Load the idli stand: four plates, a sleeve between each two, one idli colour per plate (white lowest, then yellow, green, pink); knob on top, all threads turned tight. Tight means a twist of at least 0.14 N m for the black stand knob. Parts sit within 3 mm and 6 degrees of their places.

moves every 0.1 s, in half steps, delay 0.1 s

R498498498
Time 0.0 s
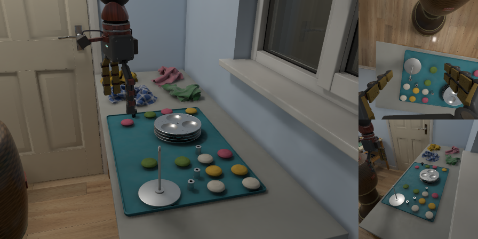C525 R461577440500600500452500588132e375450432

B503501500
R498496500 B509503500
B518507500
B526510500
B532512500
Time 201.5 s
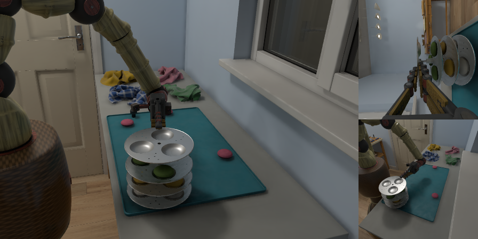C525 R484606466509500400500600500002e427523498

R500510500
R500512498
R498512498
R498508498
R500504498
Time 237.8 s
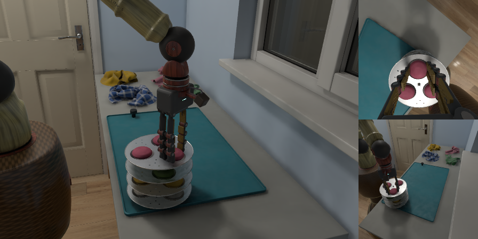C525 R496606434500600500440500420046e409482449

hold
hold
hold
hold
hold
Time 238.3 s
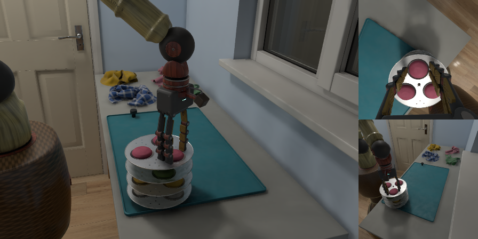C525 R496606434500600500440500420062e409482449

hold
R496486501
R495472505
R490456522
R482452544500500500484
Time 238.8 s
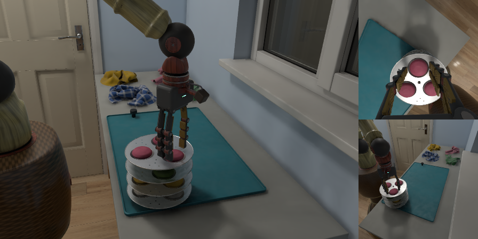C525 R496603434500600500440500420062e408481449

R475466572
R466488594
R464502604
R464506604
R464508602
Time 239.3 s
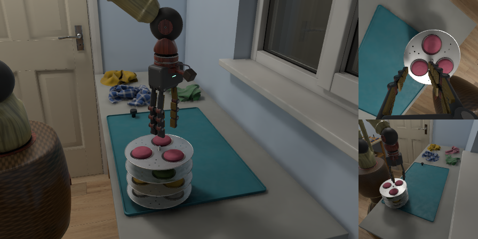C525 R489598456500600499440499420054e399477456

R462508603
R462508603
R464508602
R464510602
R464512602
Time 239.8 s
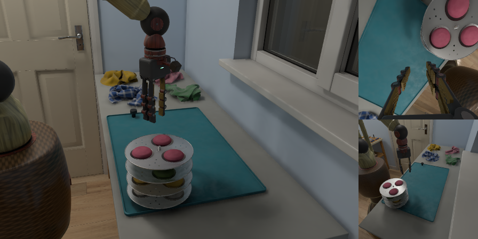C525 R480601483500600499440499420046e394476462

R464514602
R463516600
R463518600
R463518600
R465520600
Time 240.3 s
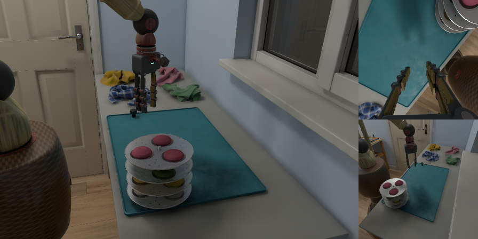C525 R470606510500600499440499420046e394477469

R465522600
R465524600
R465524598
R467524598
R467526598
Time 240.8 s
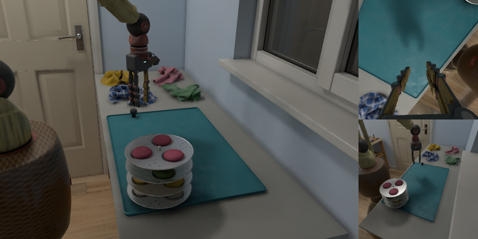C525 R461612537500600499440499420046e397481481

R467526600
R465526600
R465526598
R466530594
R472536580
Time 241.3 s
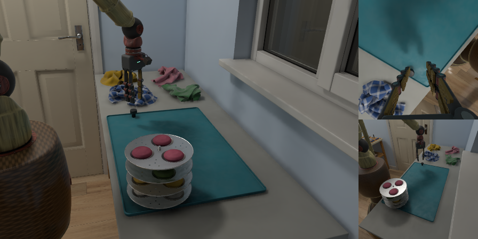C525 R452620564500600499440499420046e400487496

R479540563
R488536535
R496526513
R500512498
hold
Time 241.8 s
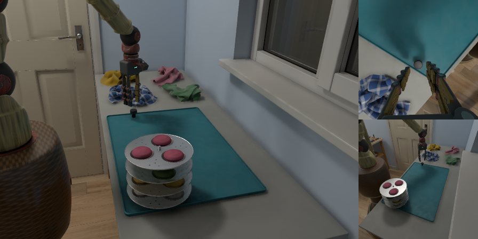C525 R448629575500600499440499420046e403494507

R500498498
Re492532487
hold
hold
R499512496
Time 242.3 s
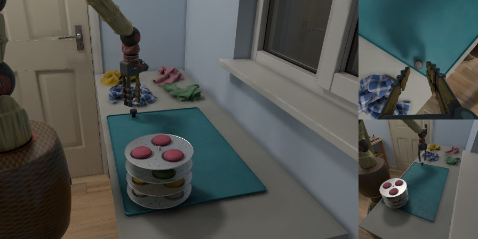C525 R449629575500600500440500420046e402495507

R501530496
R501538496
R500534498
R500524498
R497516496502500500481
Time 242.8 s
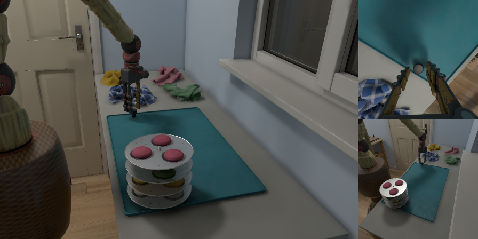C525 R449638575500600500440499420046e404499510

R499506496
R500502498
R500500498
hold
hold
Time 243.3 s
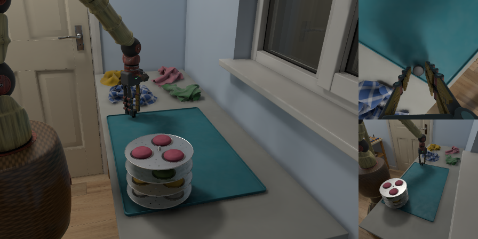C525 R449640575500600500440500420037e405500510

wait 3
R500496498500500500495
R500494498
R500484498
R499470496
R502448487
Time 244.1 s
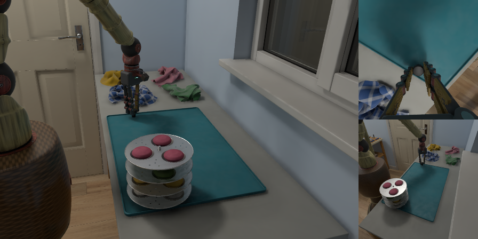C525 R449639575500600500440500420030e405500510

R505430473
R512428445
R520436421
R525450404
R528456399
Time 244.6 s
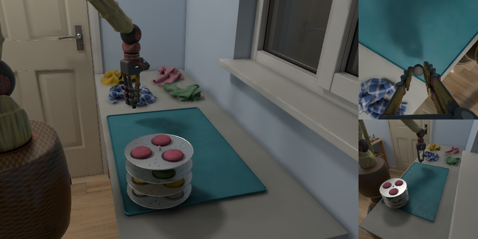C525 R451624565500600501440501420030e401490499

R528462395
R528460397
R526460398
R526460396
R528464395
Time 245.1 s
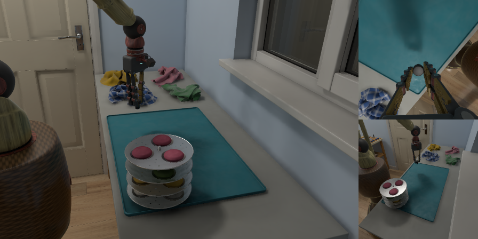C525 R459613539500600501440501420030e397481482

R528464395
R528466395
R527466393
R527468393
R529470393
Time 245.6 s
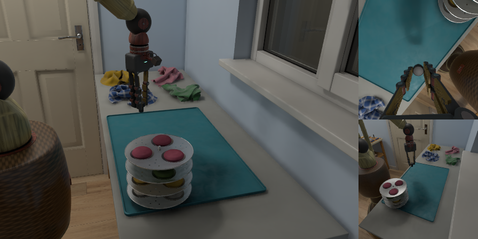C525 R466605511500600501440501420030e391476469

R529474391
R529476391
R529476393
R529476393
R527478391
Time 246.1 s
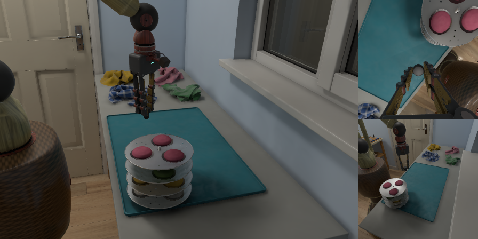C525 R473598484500600502440501420030e388474461

R529478391
R529478391
R527480393
R525484402
R521488417
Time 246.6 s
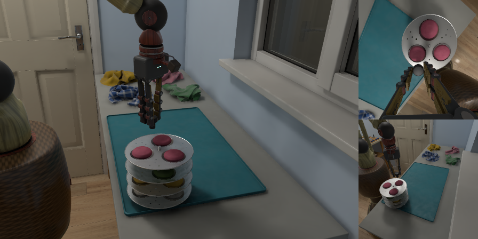C525 R480593456499600502440501420030e390473456

R514496443
R508504466
hold
hold
R496498501
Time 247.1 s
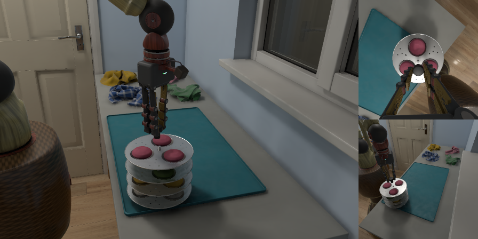C525 R484593442499600501440500420030e394473453

hold
R500500498
R505514495
R509528494
R507528495
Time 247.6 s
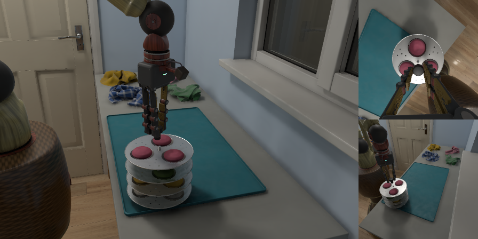C525 R485594442500600500440500420030e395474453

R502514498
R496508501
R496506501
R498506500
R498504500
